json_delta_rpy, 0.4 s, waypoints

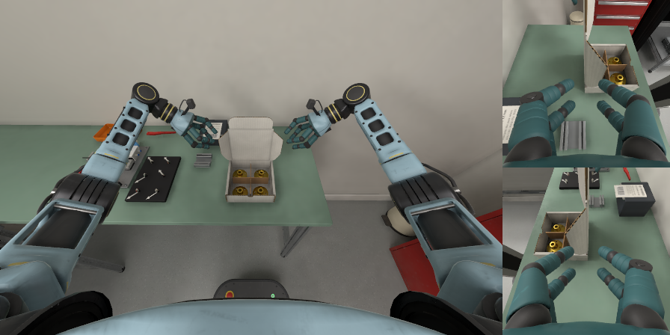R 582 -146 1021, -4 75 -66, 100 3 -3, 33, tips 19 -24 131, 19 24 131, -19 25 131, -19 -24 131. L 583 149 1021, -5 -75 -66, -100 4 2, 33, tips 18 25 132, 19 -25 131, -19 -25 131, -19 25 131. Base. Head 0 52. Camera 130 0 1433, 61 0 -79, 0 -100 0

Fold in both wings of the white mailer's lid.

{"right": {"position": {"x": 0.2, "y": 4.8, "z": -1.1}, "rotation": {"roll": -0.7, "pitch": -0.2, "yaw": 0.7}, "thumb": {"thumb_x": 0.0, "thumb_y": 0.7, "thumb_z": -0.3}, "index": {"index_x": 0.0, "index_y": -0.3, "index_z": 0.1}, "middle": {"middle_x": 0.0, "middle_y": 0.7, "middle_z": -0.5}, "ring": {"ring_x": 0.0, "ring_y": -0.4, "ring_z": 0.1}}, "left": {"position": {"x": 0.2, "y": -5.0, "z": -1.1}, "rotation": {"roll": 0.4, "pitch": 0.0, "yaw": -0.7}, "grip": 0.30, "index": {"index_x": 0.0, "index_y": -0.7, "index_z": 0.3}, "middle": {"middle_x": 0.0, "middle_y": 0.1, "middle_z": 0.1}}, "base": {"forward": 0.0, "left": 0.1, "turn_left": 0.0}, "head": {"pan": -0.1, "tilt": 0.0}}
